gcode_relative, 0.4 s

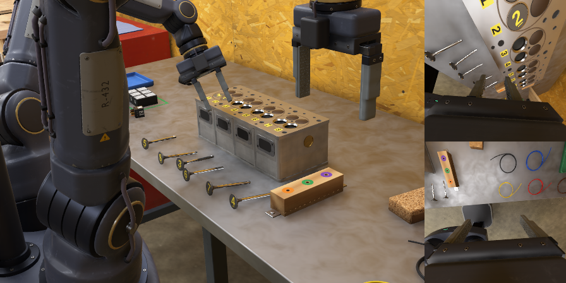R 376 -320 1170, 0 0 -100, 0 -100 0, 110. L 521 203 994, 8 -52 -85, 85 -41 33, 42. Camera -115 -812 1416, 47 78 -40, 84 -54 -7

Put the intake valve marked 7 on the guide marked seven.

T1 G91 G1 X0.0 Y-0.4 Z-0.1
T2 G91 G1 X-51.4 Y-55.9 Z-26.4 A16.7 B-11.2 C-20.7 S42.2
